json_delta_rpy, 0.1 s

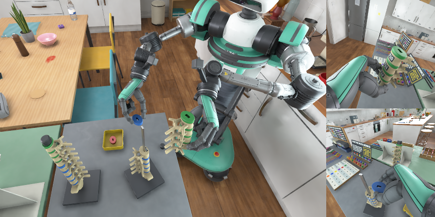R 676 -104 1096, 26 59 -76, 92 -38 1, 17, tips 15 24 124, 15 69 126, 7 44 66, -10 42 59, -21 41 53. L 692 98 1168, 77 -25 -58, -35 -94 -5, 37, tips 15 -20 125, 23 -72 126, 6 -71 125, -10 -43 56, -22 -42 51. Base. Camera 983 212 1621, -56 -38 -74, -59 80 4

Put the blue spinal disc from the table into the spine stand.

{"right": {"position": {"x": 3.2, "y": 3.3, "z": 12.6}, "rotation": {"roll": 0.1, "pitch": -0.1, "yaw": 0.6}, "grip": 0.02}, "left": {"grip": 0.22}}
